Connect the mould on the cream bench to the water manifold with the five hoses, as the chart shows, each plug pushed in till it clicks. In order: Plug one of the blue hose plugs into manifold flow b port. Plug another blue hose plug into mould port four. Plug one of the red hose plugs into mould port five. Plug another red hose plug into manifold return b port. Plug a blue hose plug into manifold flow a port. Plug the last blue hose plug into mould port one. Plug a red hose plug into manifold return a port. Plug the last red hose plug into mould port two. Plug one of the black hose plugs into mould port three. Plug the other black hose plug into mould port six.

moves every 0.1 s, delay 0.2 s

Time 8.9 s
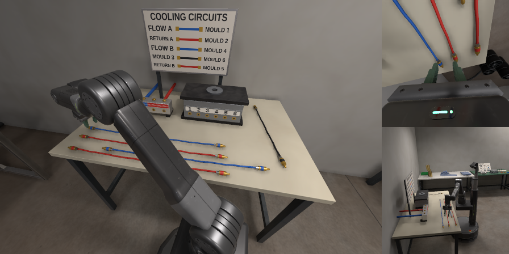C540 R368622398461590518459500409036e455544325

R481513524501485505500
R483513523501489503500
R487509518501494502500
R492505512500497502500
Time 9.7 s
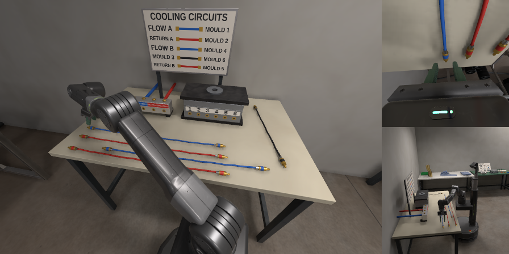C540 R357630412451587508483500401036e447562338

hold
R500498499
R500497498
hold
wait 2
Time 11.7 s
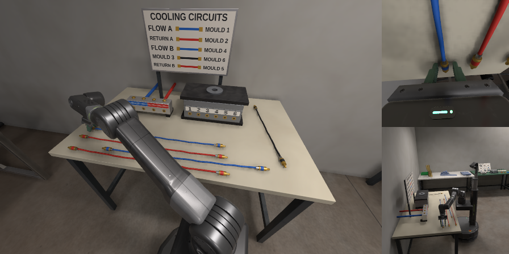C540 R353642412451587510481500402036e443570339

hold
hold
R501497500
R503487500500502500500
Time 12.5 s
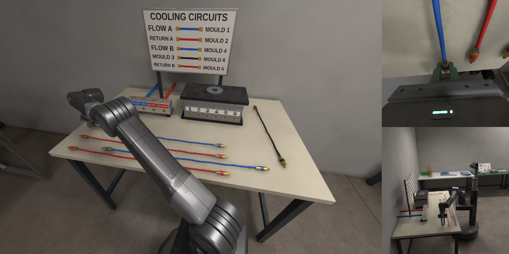C540 R355634413452587513473500404017e445564337

R524478506500519500500
R527484507500520500500
R529489508500520500500
R531493508500519500500
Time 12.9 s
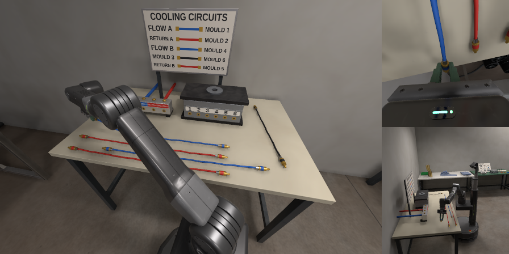C540 R365625416457587526448500415017e451553333

R532496508500519500500
R532497507501519499500
R532498507501519499500
R532499507500520500500
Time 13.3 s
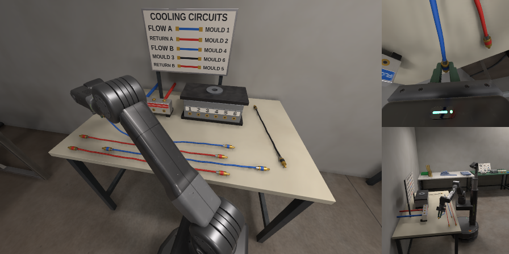C540 R379623420467587537426500433017e456546330

R533499508500520500500
R532499507500519500500
R532499507500519500500
R533499507500519500500
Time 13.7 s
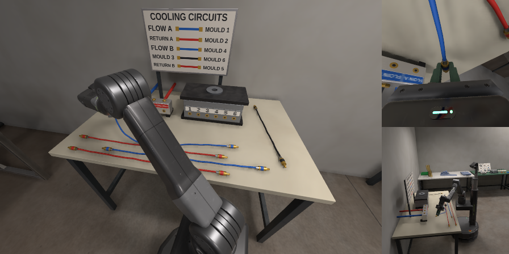C540 R392623423479586545410500457017e460542329

R533499507500520500500
R533499506500520500500
R533501506500519499500
R531504508501519500500
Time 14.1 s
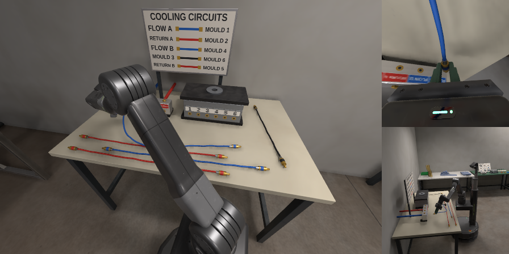C540 R406623426492587550401500485017e464540330

R528507510500519500500
R523512512500516500500
R517516514500512500500
R510515511500508500500
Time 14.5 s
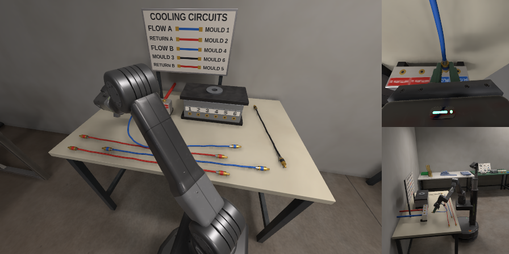C540 R418626431506586550401500511017e465541333

R505511508
R502505504
hold
hold
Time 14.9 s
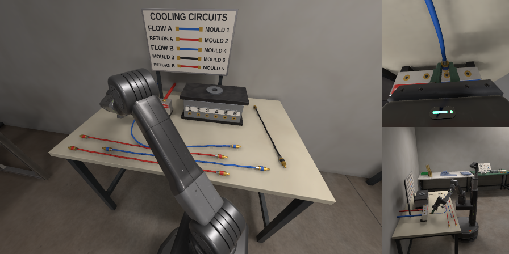C540 R420632435510587549402500519017e463545337

hold
R501499501
R501499504499500500500
R501499506498500501500
R502499508498500501500
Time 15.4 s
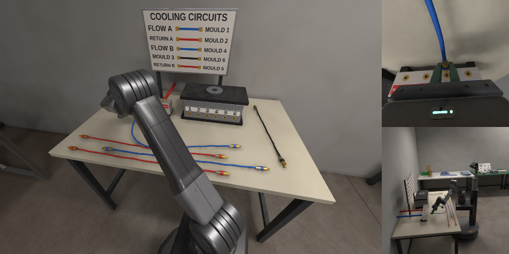C540 R420632436509587549402500519017e463546337

R502499509
R503499509
R503499508
R502498508
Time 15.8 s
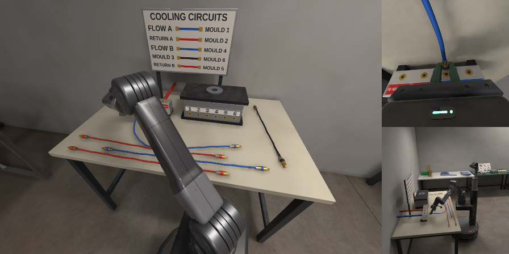C540 R421632440509588547402500518017e463548340

R502498508
R502499508
R502499508
R503499510
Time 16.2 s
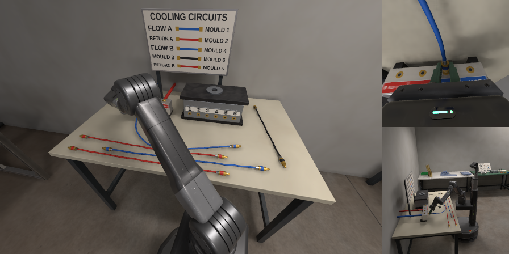C540 R422632443509588547402500519017e463550342

R503499510
R503499511
R502499511
R502499509502499500500
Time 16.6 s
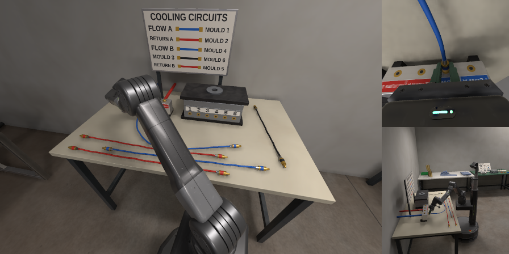C540 R422632446509589546402500519017e463552345

R501498503
R501498500
R500498498
R500498497
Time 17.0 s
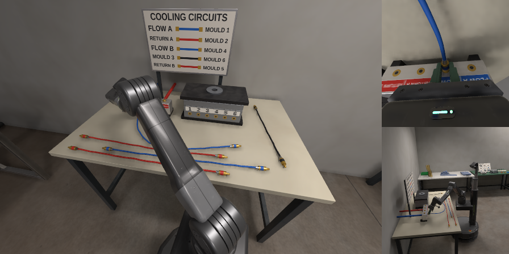C540 R422632446509588546402500518017e463552344

hold
R501498497
hold
hold
R500498497500500500519
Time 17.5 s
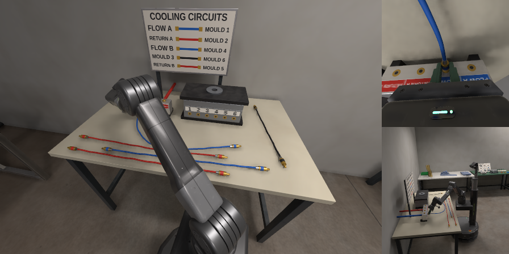C540 R422632445509588547402500518017e463551343

hold
hold
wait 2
R501499498
R501494496
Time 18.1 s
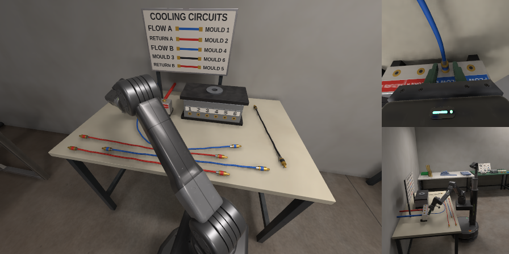C540 R422632445509588547402500518036e463551343

R499484490500501500500
R501473481500503500500
R506466474500505500500
R518469471500509500500
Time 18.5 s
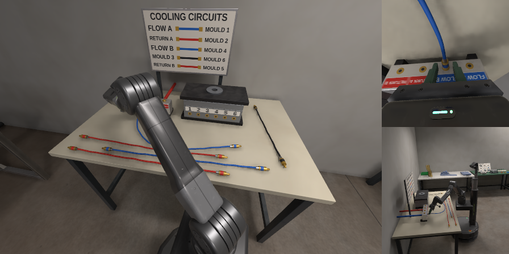C540 R422626441510588547402500520036e464547340

R535481472500512500500
R547493474500515500500
R552499475500516500500
R553501476500516500500
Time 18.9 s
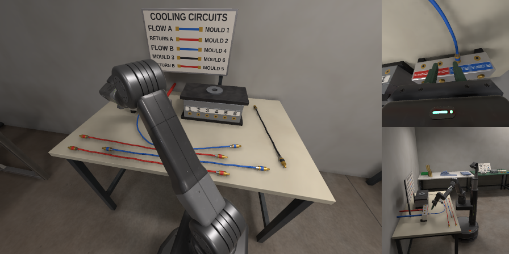C540 R435617430517588545407500536036e472535331

R554501477500516499500
R554501476500516499500
R553502476500516499500
R553501476500516500500
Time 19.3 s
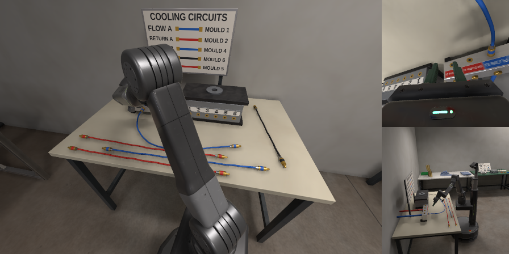C540 R457618420527587540418500557036e482527324

R552501476500516500500
R553501476500516500500
R553502476500515499500
R552501476500515499500
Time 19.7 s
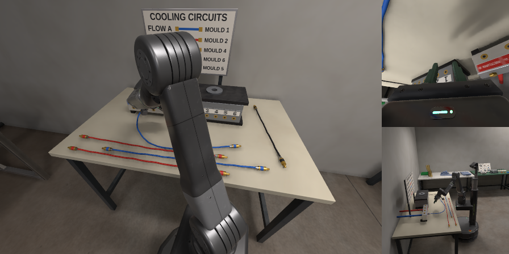C540 R479619410536587533433499574036e492521319

R552501475500516499500
R552501475500516500500
R552502476500516500500
R552501476500516500500
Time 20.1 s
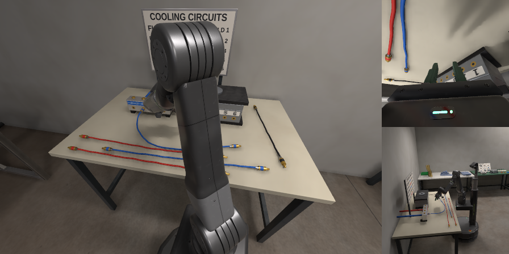C540 R501620399543587524452499588036e500517313

R552501476500516499500
R552502475500516499500
R552504475500516499500
R551507476500515499500
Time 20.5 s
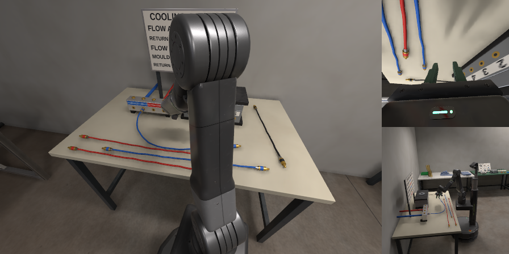C540 R524621389548587514474499596036e508515309

R549511477499514500500
R544513479499511500500
R537513483500508499500
R527511487
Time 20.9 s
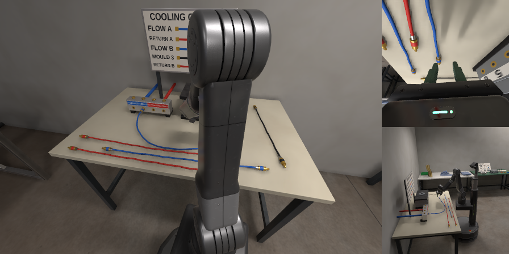C540 R544625379549587503494500600036e513515308

R518508492
R510505495500501500500
hold
hold
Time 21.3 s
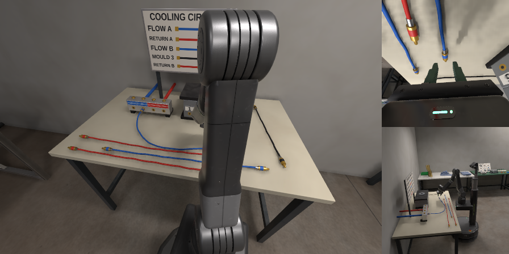C540 R553629375550587501498500600036e516515310

R500499500
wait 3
R500500500
hold
R500500500
hold
hold
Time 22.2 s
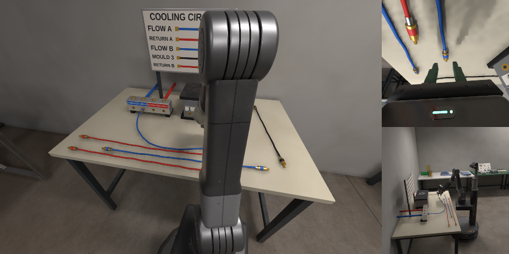C540 R553629376550587501498500600036e516515310

R506510500500499500500
R511520501
R512525501
R510523500
R507519500
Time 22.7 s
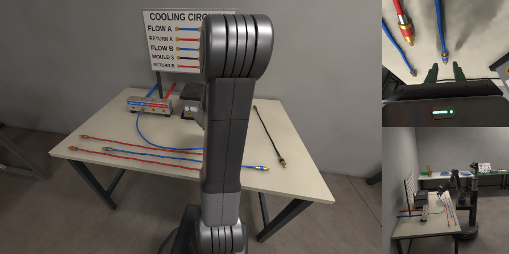C540 R556636376550587501497500600036e517517316

R504513500
R501507499
hold
hold
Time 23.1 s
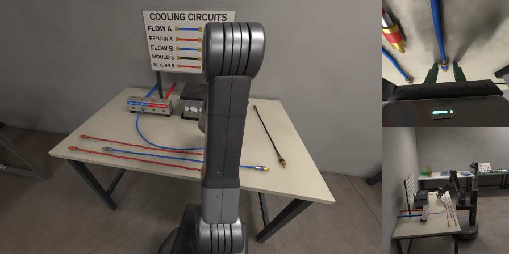C540 R558642376550587501497500600036e518519322

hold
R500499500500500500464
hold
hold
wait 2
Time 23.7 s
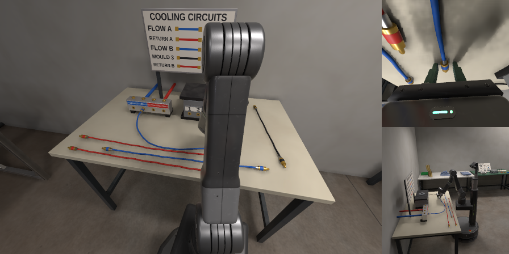C540 R558642376550587501497500600018e518519322

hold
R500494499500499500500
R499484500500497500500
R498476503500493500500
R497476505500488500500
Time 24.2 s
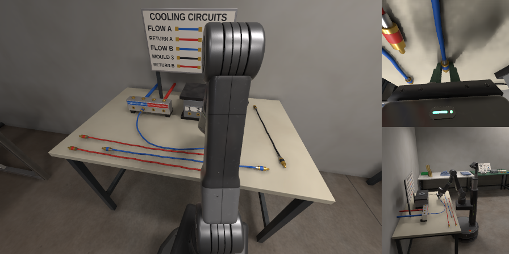C540 R558641376550587502496500600018e518518319

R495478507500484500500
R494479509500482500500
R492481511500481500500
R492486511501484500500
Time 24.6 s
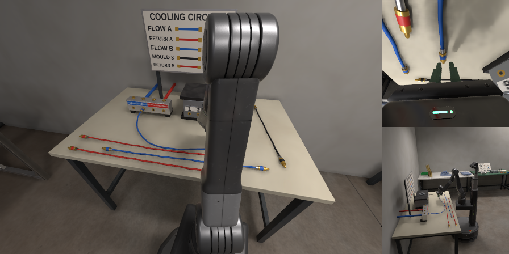C540 R557631379549587511477500597002e517514309

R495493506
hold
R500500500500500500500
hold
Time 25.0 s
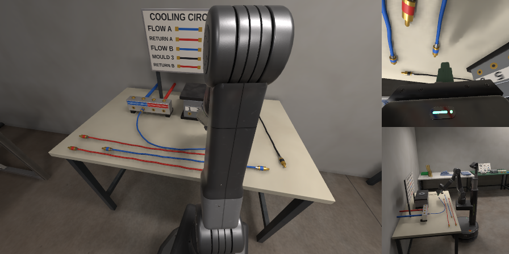C540 R554626383546587520460500592000e517513305

R500500499500500500536
R500500497500503500500
R500502495500506500500
R500503492500511500500
R500504489500515500500
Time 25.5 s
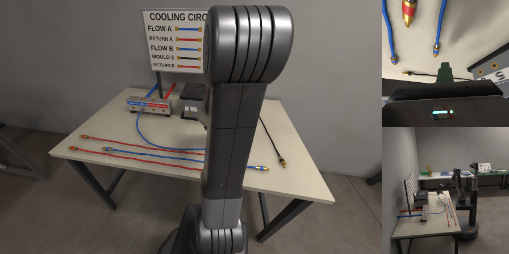C540 R554627382547587518464500593014e517514305

R500504490500515500500
R500504491500513500500
R500504492500510500500
R500503494500507500500
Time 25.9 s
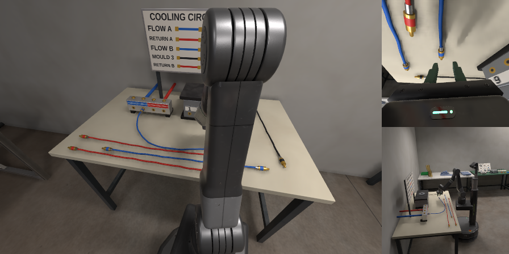C540 R554628378549587508484500599036e516514308

R500501496500504500500
hold
hold
R501502499
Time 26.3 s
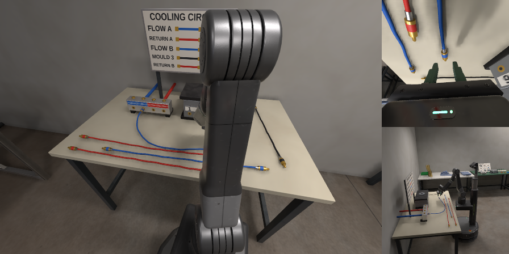C540 R554629376550587505491500600036e516515309

R505510499
R509519500499500501500
R509524500
R508523500
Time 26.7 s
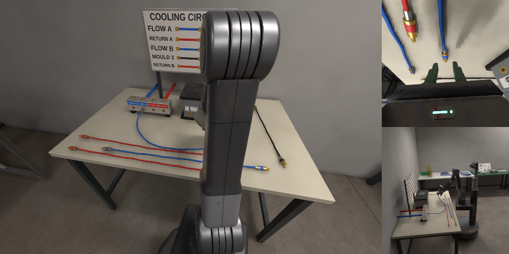C540 R556633376549587504491500600036e517516313

R506519499
R503514499
R501506500
hold
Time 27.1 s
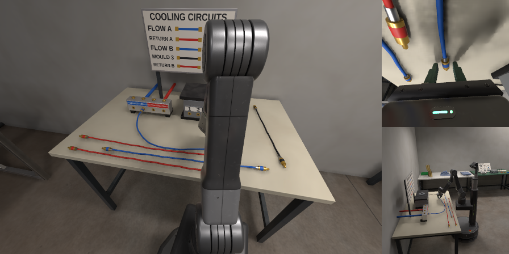C540 R558642376549587504491501600036e518518320

hold
R500500499
R500500499500500500464
hold
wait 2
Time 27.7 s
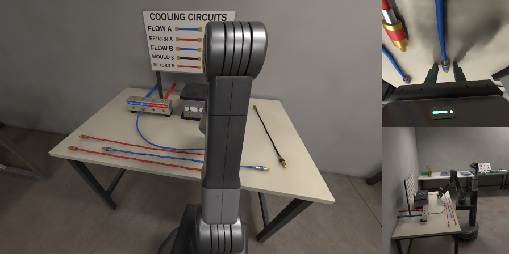C540 R558642376549587504491501600036e518518321

hold
hold
R500498500
R500488501501498500500
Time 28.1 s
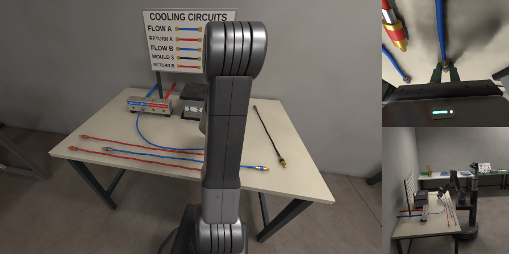C540 R558642376549587504491501600018e518518321

R499478502501495500500
R497474504500489500500
R495475507500484499500
R493476509500482500500
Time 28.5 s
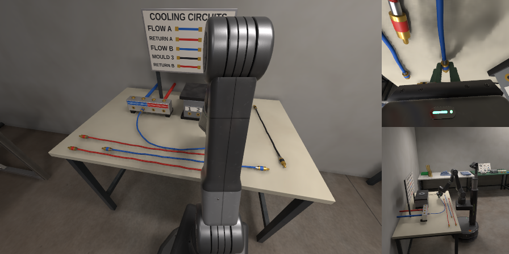C540 R558635377549587509482500598018e518516313

R492478511500481500500
R489482514500481500500
R487487517500481500500
R485491519500481500500
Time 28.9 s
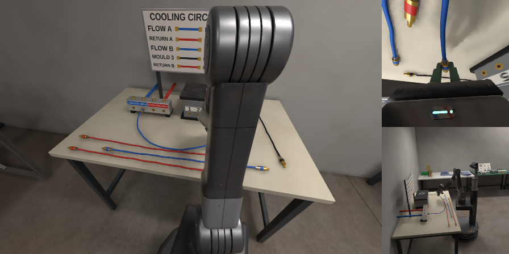C540 R554626382545587522456500590018e517513304

R484494520500481500500
R483496520500481500500
R483498520500481501500
R483499521501481501500
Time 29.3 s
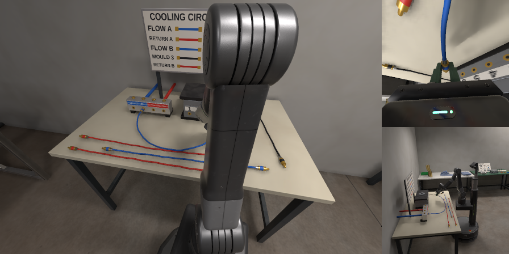C540 R547623391537587533433501574018e517513303

R484500521501481500500
R484502520500481500500
R485503520500481500500
R487506520500481500500
